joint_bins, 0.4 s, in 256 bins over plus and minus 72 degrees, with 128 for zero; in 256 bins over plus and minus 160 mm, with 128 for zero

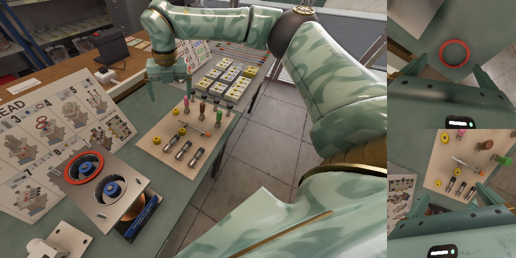R joints 109 38 -95 91 -118 110 43, 537 -201 204, 0 1 -100, -45 -89 -1, 110. L joints 100 52 -112 58 -102 86 -146, 570 475 63, 0 -1 -100, -81 58 0, 110. Torso joints 292. Base. Camera 151 -42 517, 54 -35 -76, -54 -84 0

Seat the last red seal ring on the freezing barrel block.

128 128 128 128 128 128 128 255 126 126 129 125 129 127 128 254 128 128 128 128
